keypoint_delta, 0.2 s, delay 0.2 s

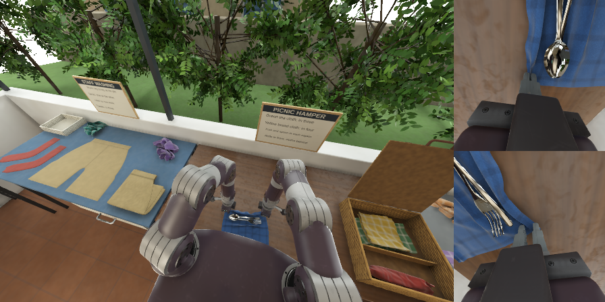R 226 946 335, 0 100 1, 31 -1 95, 16. L 5 948 358, 0 100 0, -30 0 -95, 2. Base. Head 15 48. Camera 961, 0 74 67, 100 0 0

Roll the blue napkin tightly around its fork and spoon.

R497482500498499491504499509 L500502500500500504498500495 B500500500
